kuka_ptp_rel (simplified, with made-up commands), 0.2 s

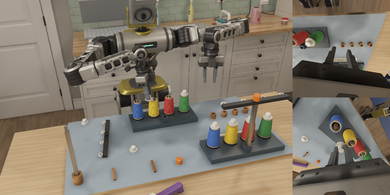R joints 84 30 -73 120 88 -97 29, 354 -47 1049, 8 13 -99, -87 50 0, 18. L joints 122 72 -107 132 -78 90 -136, 332 260 1074, 10 -2 -99, 25 97 0, 34. Torso joints 450. Base. Camera 1401 -266 1652, -85 17 -50, 22 98 -4

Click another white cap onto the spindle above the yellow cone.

R: PTP_REL {A1 1.37, A2 -4.89, A3 0.06, A4 -0.45, A5 0.71, A6 -0.76, A7 4.61}
R: GRIP(0.3)
L: PTP_REL {A1 -0.07, A2 -0.05, A3 -0.04, A4 0.12, A5 -0.10, A6 -0.09, A7 0.15}
